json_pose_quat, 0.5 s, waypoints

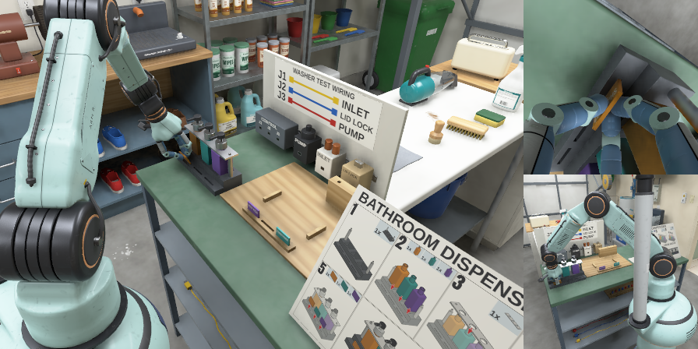R 490 313 47, 34 -16 -93, 91 -20 36, 2, tips 0 -12 146, 6 5 147, -7 4 146. Base. Camera -121 -491 679, 63 51 -59, 63 -78 1
{"arm": {"position": [0.490, 0.313, 0.047], "rotation": [0.171, 0.771, 0.607, 0.083], "gripper": 0.002, "thumb": [0.000, -0.012, 0.146], "index": [0.006, 0.005, 0.147], "middle": [-0.007, 0.004, 0.146]}, "base": [0.000, 0.000, 0.000]}

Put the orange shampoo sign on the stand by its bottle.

{"arm": {"position": [0.497, 0.309, 0.042], "rotation": [0.145, 0.777, 0.602, 0.113], "gripper": 0.000, "thumb": [0.000, -0.007, 0.144], "index": [0.002, 0.001, 0.144], "middle": [-0.002, 0.001, 0.143]}}
